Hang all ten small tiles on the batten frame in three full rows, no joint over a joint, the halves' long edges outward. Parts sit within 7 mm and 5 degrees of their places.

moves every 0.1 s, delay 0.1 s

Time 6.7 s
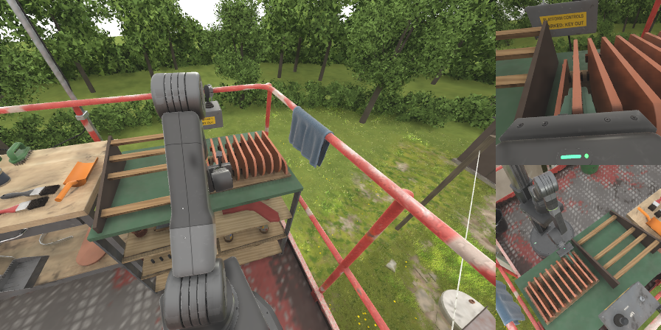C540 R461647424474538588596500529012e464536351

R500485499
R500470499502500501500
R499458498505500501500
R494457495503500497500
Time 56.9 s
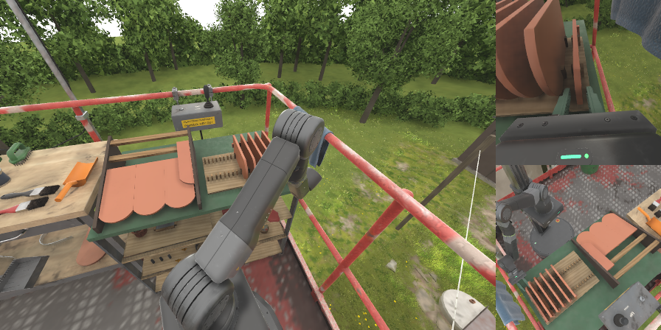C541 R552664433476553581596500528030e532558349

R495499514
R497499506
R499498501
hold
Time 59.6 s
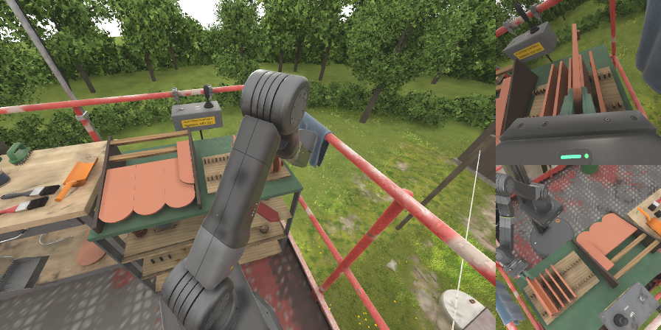C541 R528619434460550577591530527012e512531332

R446498483498499510500
R446497483498499510500
R446497483499500510500
R445498483499500511500
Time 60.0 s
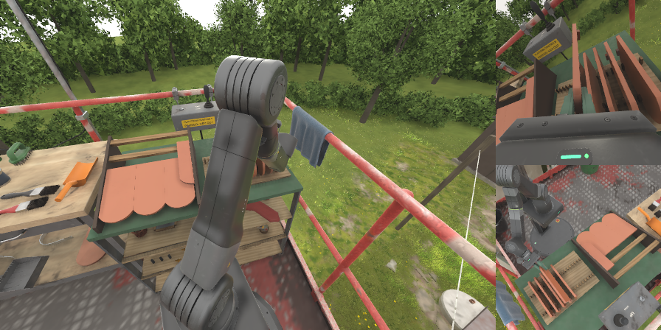C541 R505619427453548574586544525012e501525329

R445498483498499511500
R446498483498499510500
R446497483498499510500
R446497483498499510500
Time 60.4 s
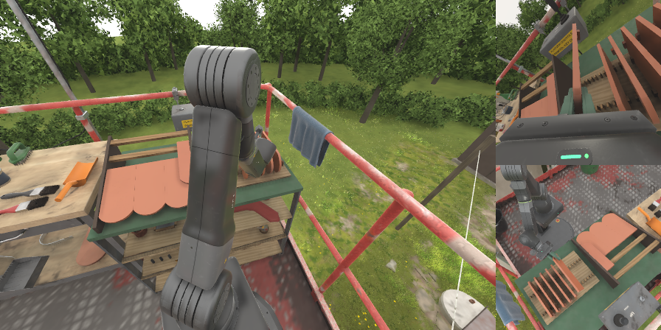C541 R481618420447543573578558523012e491521327

R446497483498500510500
R446497483498500511500
R446497483499499511500
R446498483499499510500
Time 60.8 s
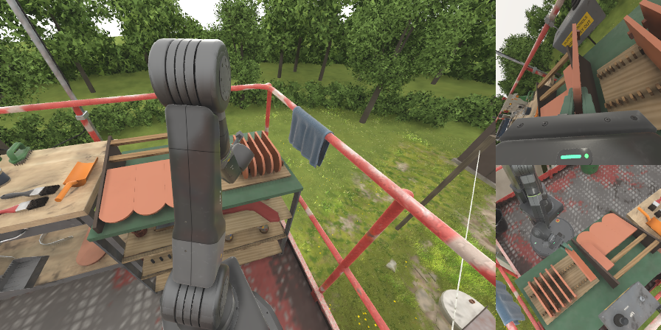C540 R458618414441539571569570519012e479519325

R446498483498499510500
R446497483498499510500
R446497483499499510500
R446497483499499510500
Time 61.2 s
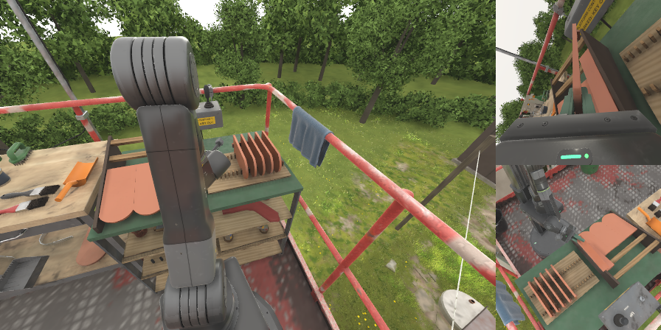C540 R434618407436533569558580516012e467518324

R447497483498499511500
R447496483498499511500
R447496484498499510500
R447497484499499510500
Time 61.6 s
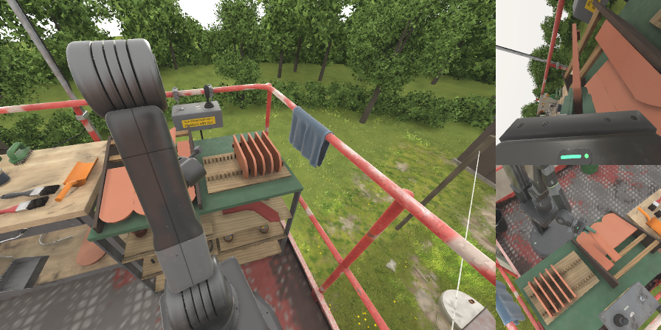C540 R411617400431525568545589512012e454519321

R447497483499499511500
R447497483498499511500
R448497483498499510500
R448497483499500510500
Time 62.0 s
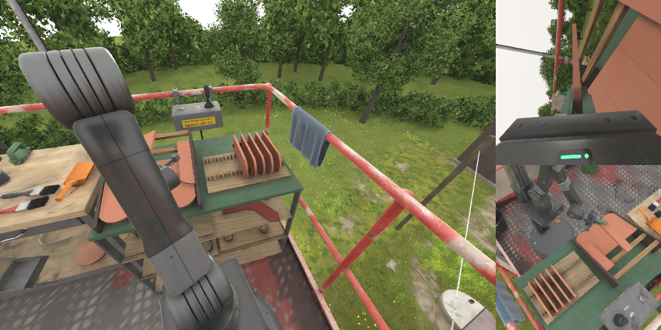C540 R388617393428518567531595508012e440522318

R448497483499500510500
R448502484498499510500
R451508485498499511500
R455515486499499511500
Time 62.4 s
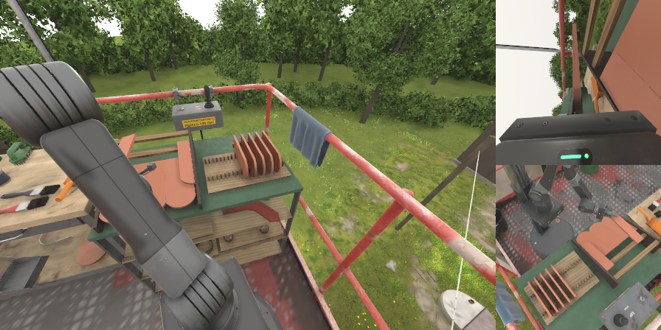C540 R365617386426510566517598503012e427526314

R462519487499499510500
R474516490499499508500
R485509494499500506500
R494503497
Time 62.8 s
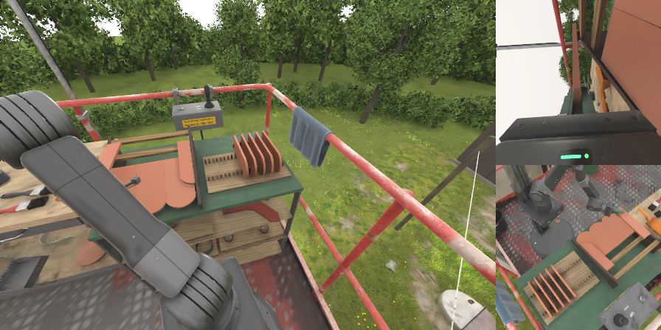C540 R348625381424502565503600500012e411537315

hold
hold
hold
hold
hold
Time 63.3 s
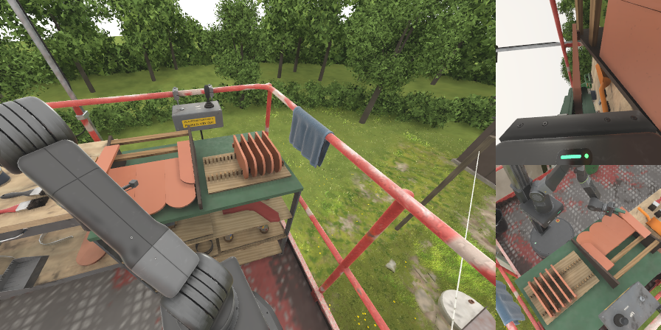C540 R346626381424502565501600498012e409538314

R503497500
hold
R502497500502501501500
hold
hold
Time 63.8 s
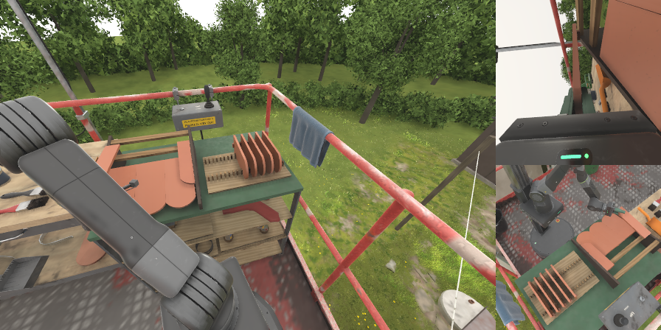C540 R346626381425501566501600499012e409538314

R501502503500500501500
R501505505
R501509505
R500511504
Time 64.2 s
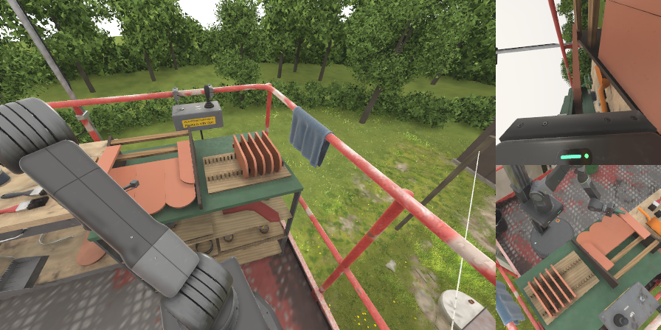C540 R346627382425502566501600498012e408539315

R500511503501500500500
R499509502
R499506501
R498504500
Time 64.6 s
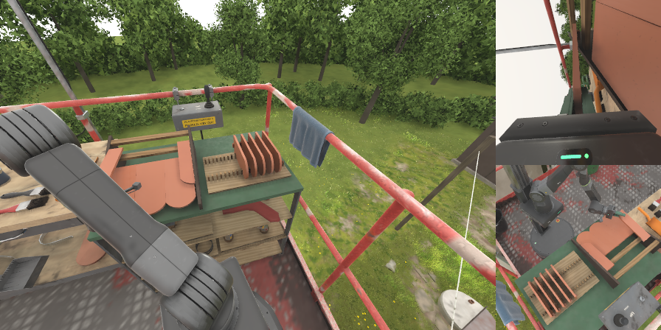C540 R346633383425502566501600497012e405543318

R500502499
R501503498500499500540
R501502498500499500540
R501500498501499500540
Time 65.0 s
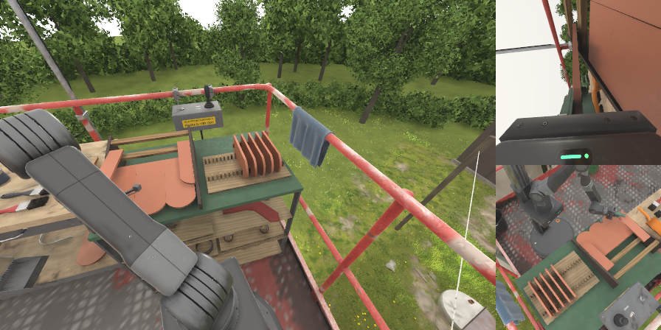C540 R345635383425503566501600497012e404545319

R501499498501499501540
R501498498501499501540
R501498499501499500540
R501498499500499500540
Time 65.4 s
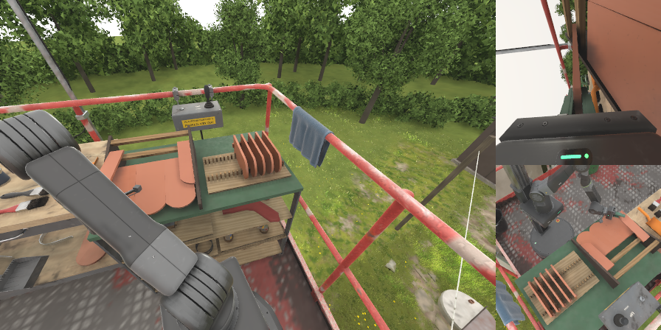C540 R345636383425502566501600497012e403546318

R501498499500499500540
R501499500501500500540
R502499500501500501540
R501499500500500501540
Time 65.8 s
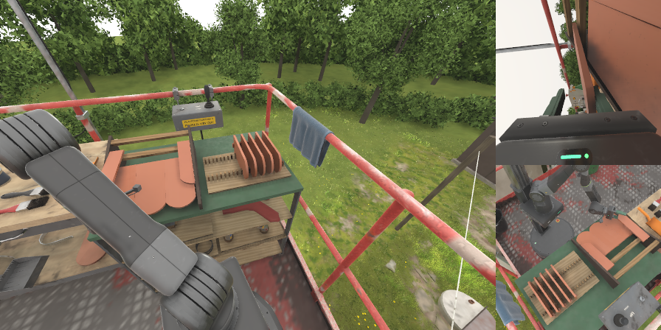C540 R345635383425503566501600498052e403545318

R501499500500500500540
R501498499500500500540
R502498499500500500540
R503499497500500500522
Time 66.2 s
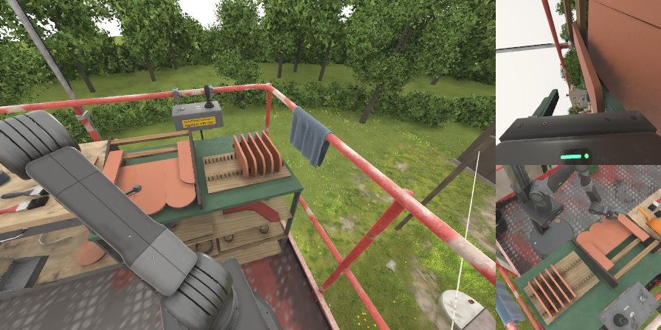C540 R345635383425502566501600498088e403546319

R504501491
R506503484
R507504479
R507505478
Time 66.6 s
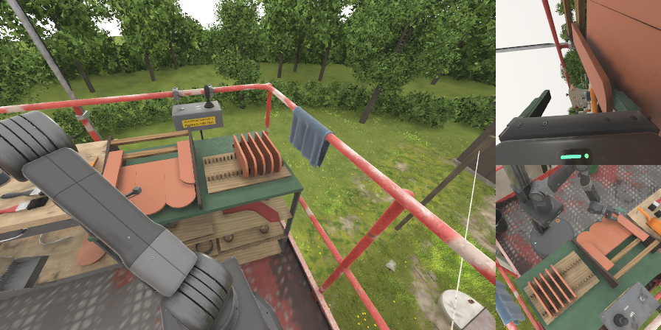C540 R346636379425502566501600498110e402546317

R507505480
R507504480
R508503477
R512501479500500499500
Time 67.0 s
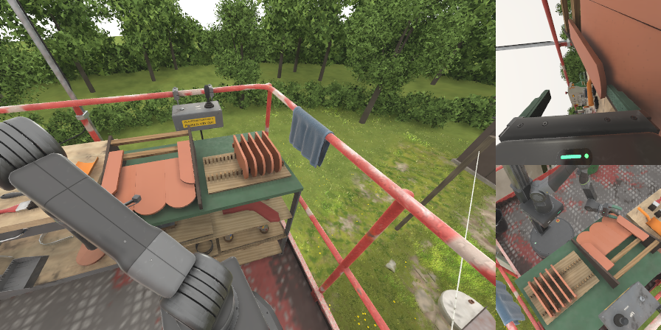C540 R349639371425502566501600498110e399547312

R520499491501500496500
R529498504503500493460
R536498510505501490460
R541498511505501487460
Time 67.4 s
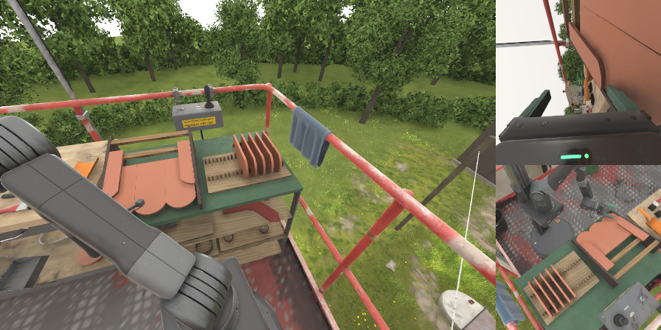C540 R357639367425505566507600500110e401544311

R546498511506501486460
R550499513506501486460
R552500514506501486460
R554500514506502486500
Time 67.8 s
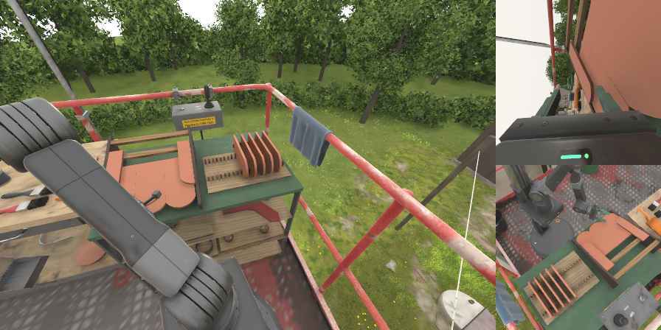C540 R375639372428514568527596508070e410539318

R555500514506502486500
R555500514505501486500
R556501514505501487500
R556501514506501487500
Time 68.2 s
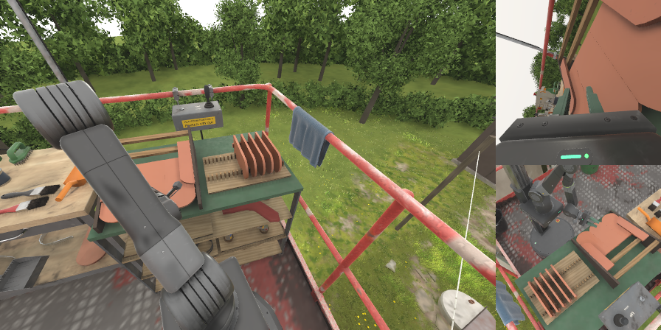C540 R399639378433523571547587515030e424534328

R555501514506501487500
R555501514505502488500
R555502514505502488500
R555502515505501487500
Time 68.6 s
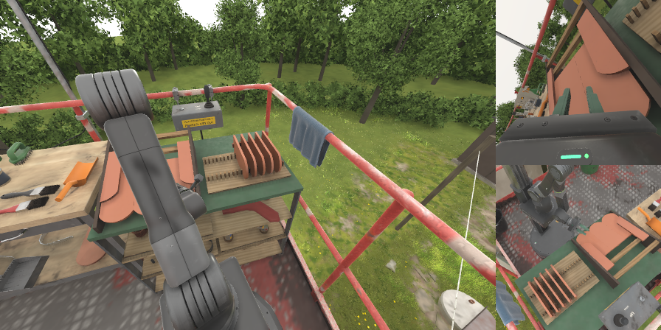C540 R423640384440530574563575521030e441532338

R556502514505501487500
R556502514505501487500
R555503514505501487500
R555503514506502487500
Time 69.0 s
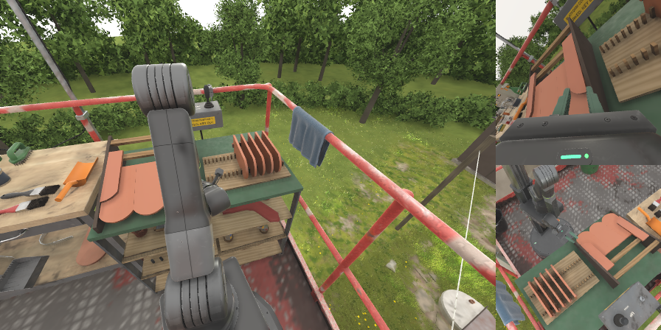C540 R447641391447535577576559526030e463530344

R555503514506502486500
R554504514506501486500
R553504513506501486500
R551504513506502486500
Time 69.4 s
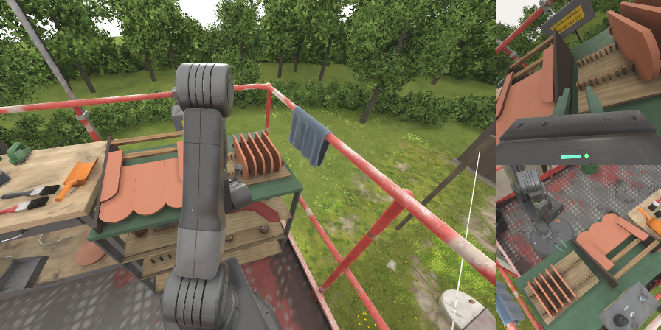C540 R471643397456538581587540529030e483531344

R547504512506502485500
R543505511506502485500
R539504510506501486500
R532504508505501487500
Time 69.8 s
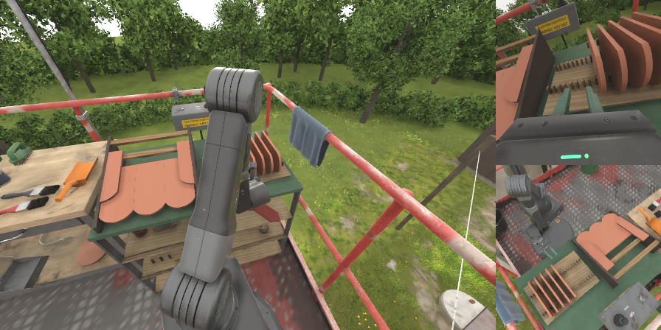C540 R492645403466539586594517529030e496533344

R522503505504501489500
R511501503503501493500
R504500500501501497500
hold
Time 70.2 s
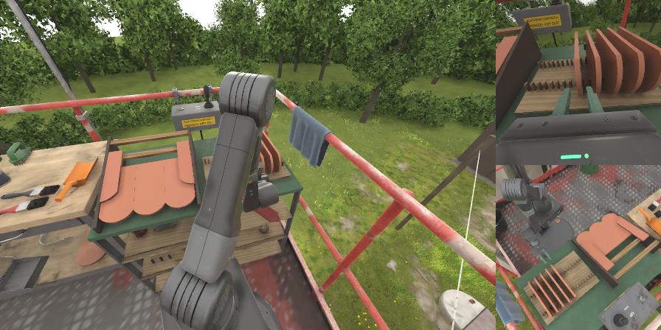C540 R502646406473538588596501529030e501535345

R499499499
hold
hold
hold
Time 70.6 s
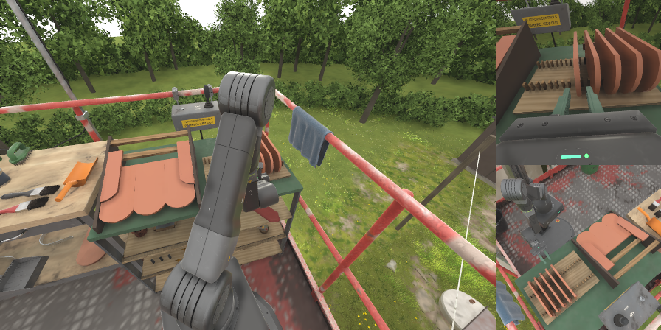C540 R502646406473538588596500529030e501535345

R498500499
hold
R498500499
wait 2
R496500511
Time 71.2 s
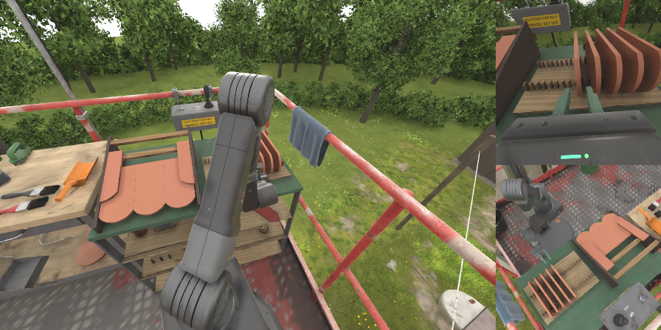C540 R502646405473538588596500529030e501535345

R492500524
R488500535
R487499540
R487498542
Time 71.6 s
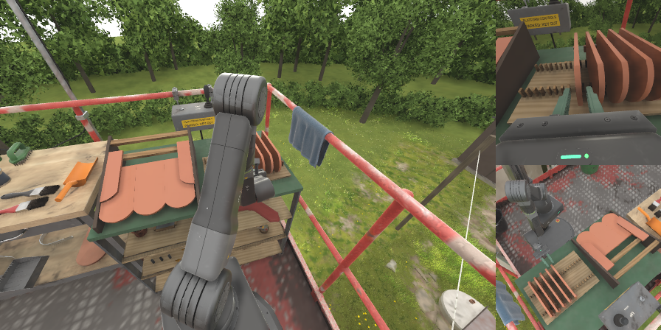C540 R499647415473538588596500529030e496536348

R488498539
R491499529
R494499519501500500470
R496498509
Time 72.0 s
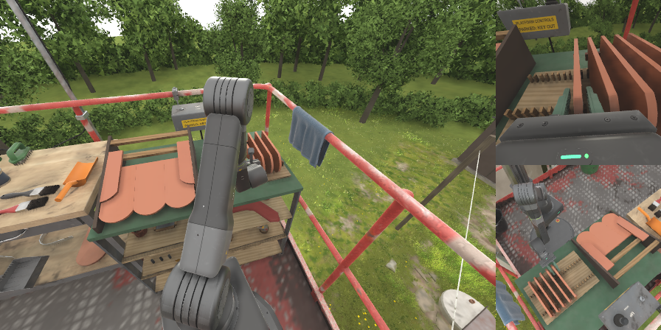C541 R494647431473538588596500529030e490539353

R498499502
hold
R500499499
hold
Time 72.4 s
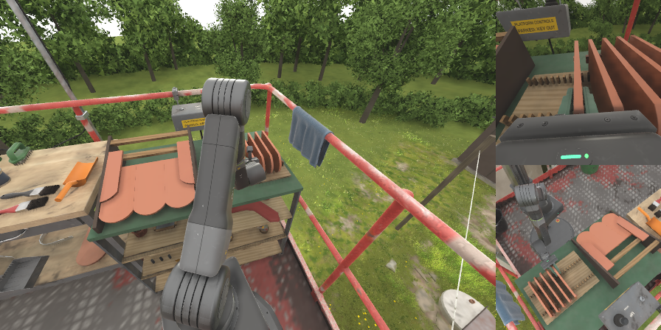C541 R493647434473538589596500529012e489540354

hold
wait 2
R499493499
R499485499
R499471498502500500500
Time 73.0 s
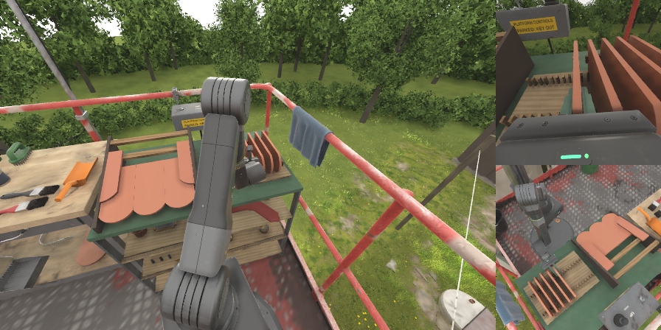C541 R493646434474539588596500529012e489539353

R498458498
R494451497505499498500
R487451496505499494500
R478453493506500490500
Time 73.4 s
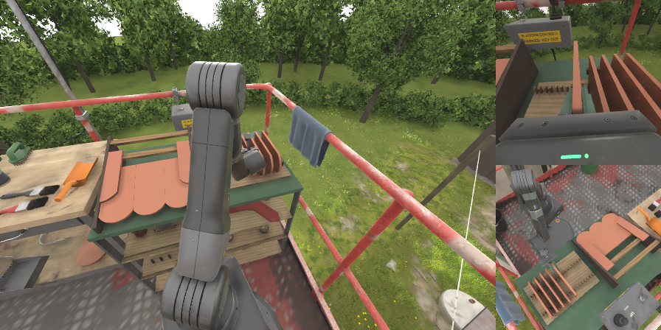C541 R492629433475539589596496529012e486530342

R468457490506499488500
R460465488507498487500
R455474487507499486500
R451485486506499485500
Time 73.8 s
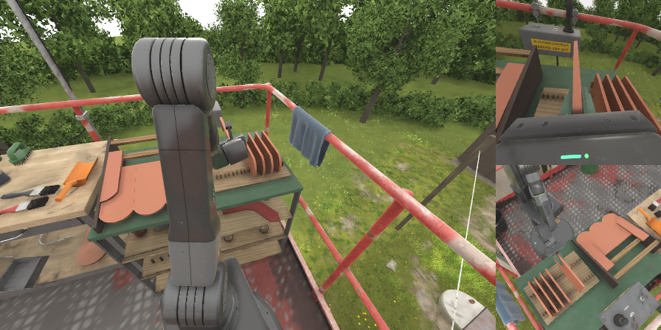C541 R478614429482538591593476528012e475519325

R448491485506498485500
R448495484506498485500
R448497484506498485500
R448497484506498485500
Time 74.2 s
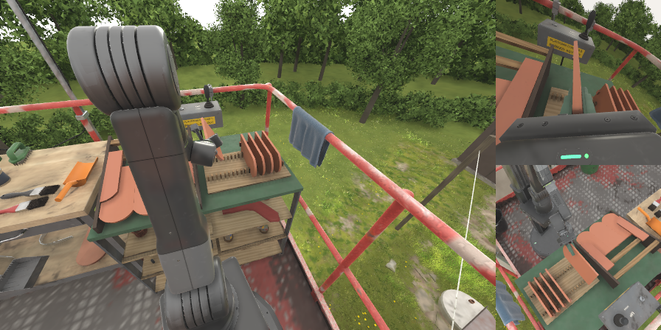C541 R455611423489536593584454527012e464515314

R449497484506499484500
R449496484506499484500
R449497484506498484500
R449496485506498485500
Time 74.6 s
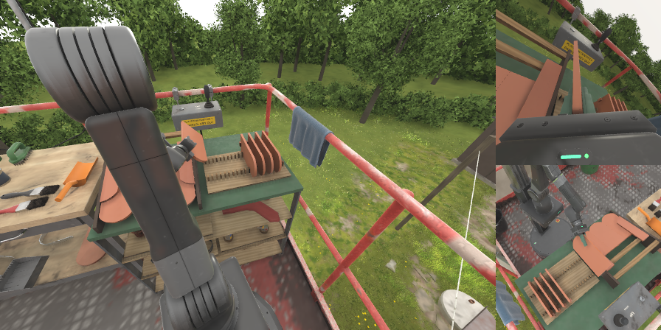C541 R433611417497532595570434525012e456515311

R449496485506498485500
R449496485506498484500
R449496485506498484500
R449496485506499485500
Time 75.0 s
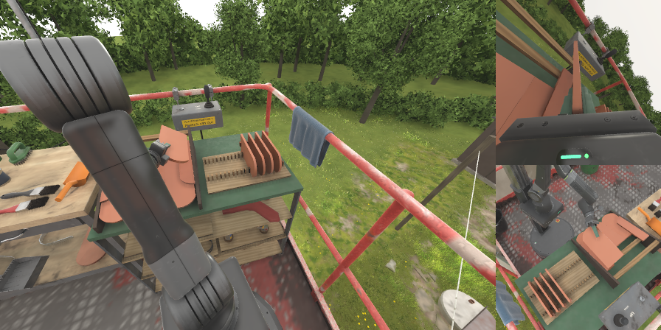C541 R411611410502527596552417522012e446518311

R449496485506499485500
R449499486506498484500
R449502486506498485500
R451509486506498485500
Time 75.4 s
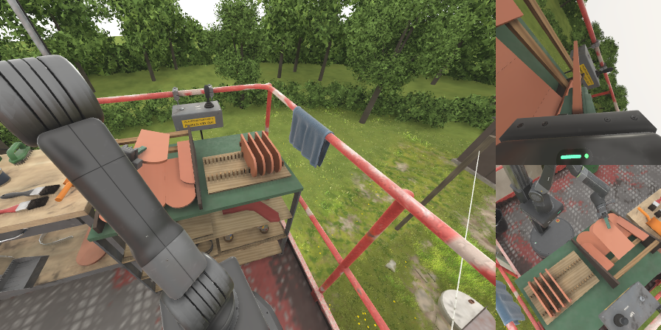C540 R388611404507520598531406517012e432523311

R454516486506498485500
R458521488506498485500
R463521489506499486500
R474516492505499488500
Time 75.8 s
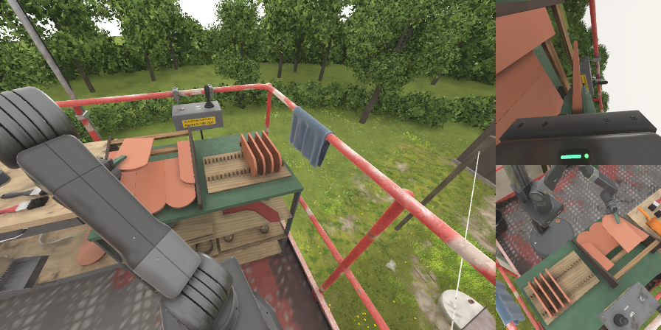C540 R369620399509512599509401512012e414534312

R485509495504499491500
R495502498
R500499499503500499500
hold
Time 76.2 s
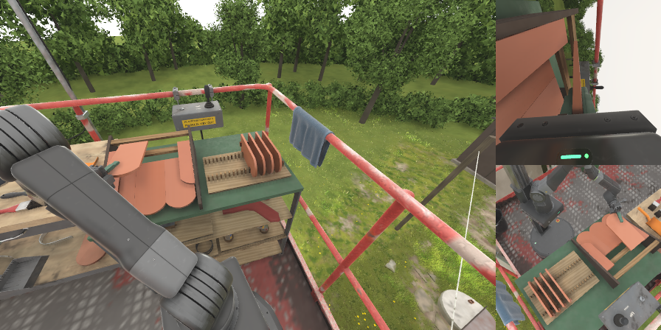C540 R362624397509509599498400509012e405541313

hold
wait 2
R503496500
R504496500
R503496500
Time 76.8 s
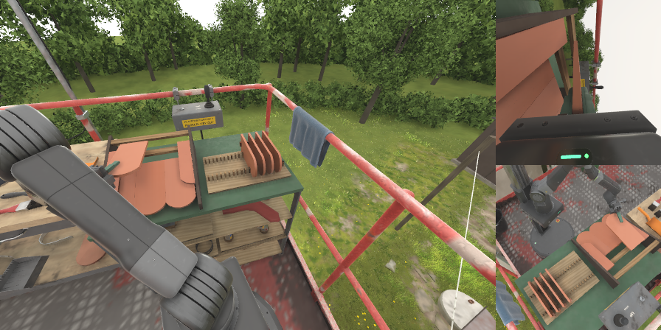C540 R363624397509509599498400509012e405541313

hold
hold
R502498500
R502501500502500499500
R502505501
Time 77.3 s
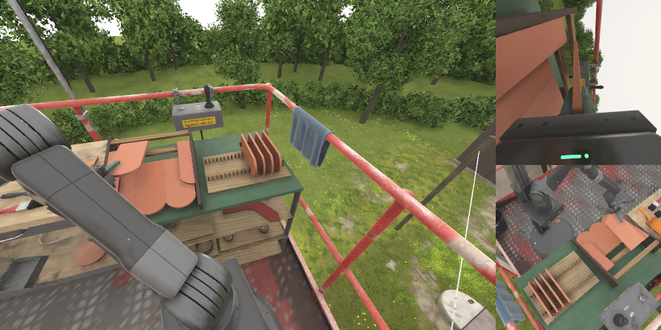C540 R363624397509509599498400509012e405541313

R501509502
R501511503502501500500
R500509503
R499505502503500499500
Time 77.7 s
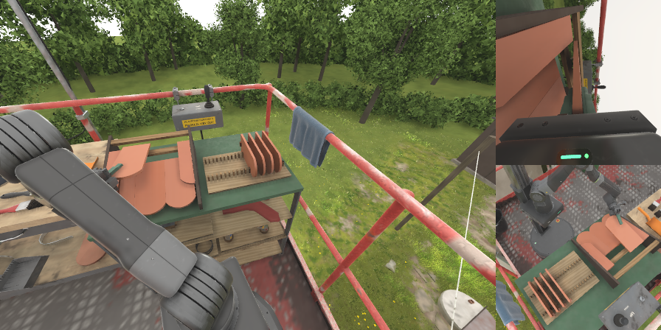C540 R363629398510509599498400509012e403544315

R499503500
R499503499503500500500
R499501499
R501502498501500500540
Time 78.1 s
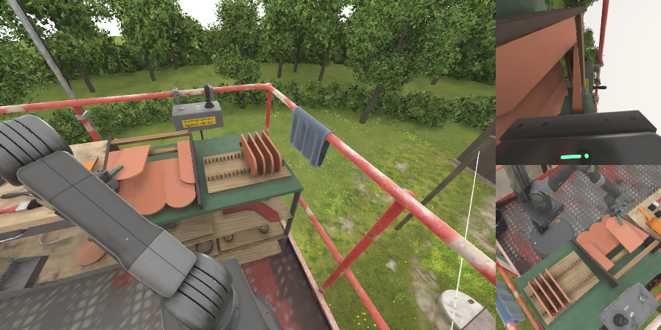C540 R362632399510508599498400508012e401547316

R502501498501500500540
R502499498502499500540
R501498499502499500540
R501499499502500499540
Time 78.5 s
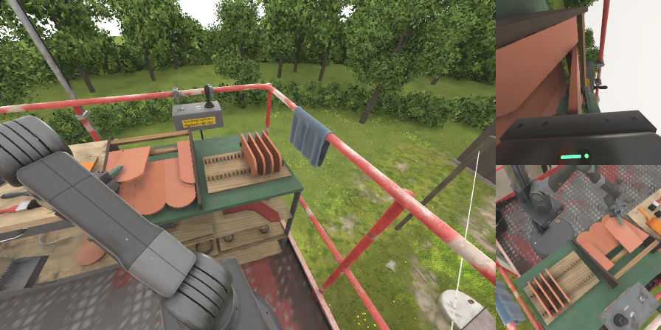C540 R362633398509508599498400508033e400547316

R501499499501500499540
R501499499500500500540
R502499499499500501540
R502499499499500500540
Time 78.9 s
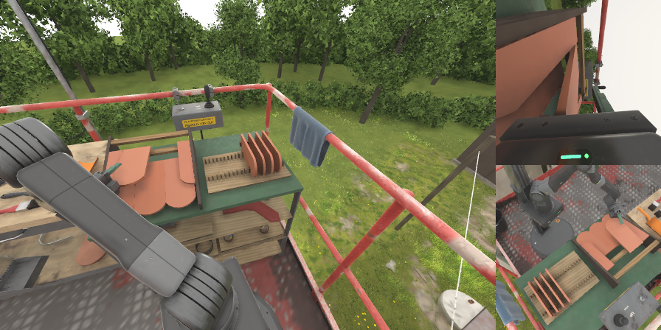C540 R362633398509506599498400507056e399548316

R502499499499500500540
R501499499499500500521
R501498499
hold
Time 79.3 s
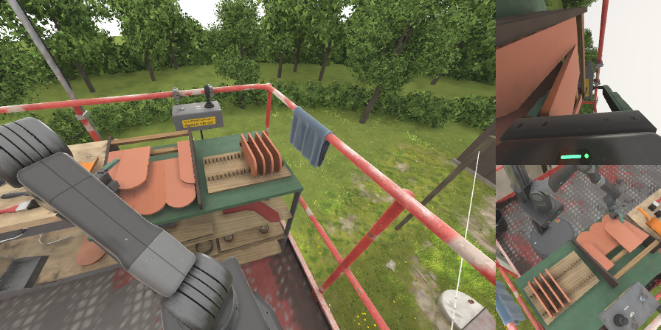C540 R362633398509507599497400507097e399548316

hold
R503502487
R504505475
R505507466
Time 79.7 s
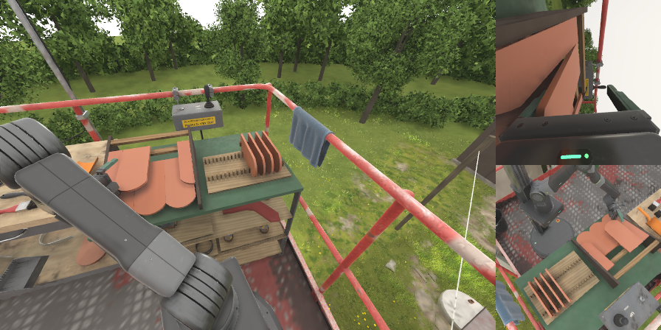C541 R362634395509507599498400507110e399548315

R505507464
R505507467
R505507470
R508506468
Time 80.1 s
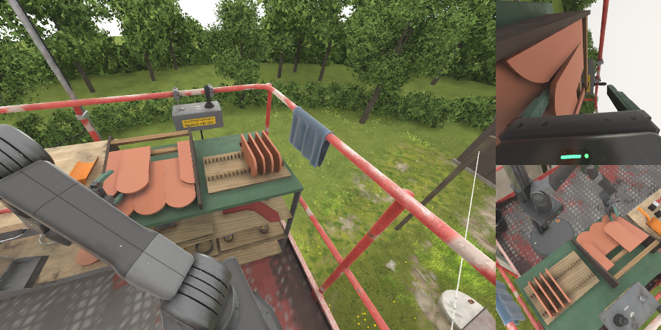C540 R363637381509507599498400507110e397548308

R512505468
R519502482499501503500
R526499499498501507460
R535498509497501511460
